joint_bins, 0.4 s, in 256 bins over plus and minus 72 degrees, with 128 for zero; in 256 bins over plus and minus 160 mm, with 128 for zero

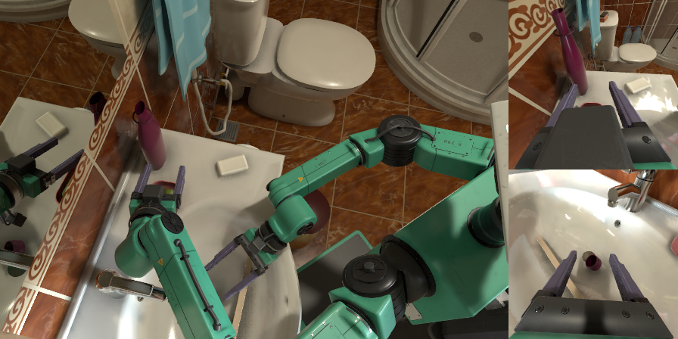R joints 70 -21 -95 65 -100 28 -9, 255 394 -5, -3 84 -54, 100 4 0, 64. L joints 51 108 -51 108 143 -39 -51, 493 385 118, 72 -48 -49, -55 -83 0, 61. Torso joints 604. Camera 125 449 876, 33 -27 -91, -54 -84 6

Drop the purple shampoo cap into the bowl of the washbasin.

131 131 129 133 127 130 132 203 128 128 128 128 128 128 128 193 128
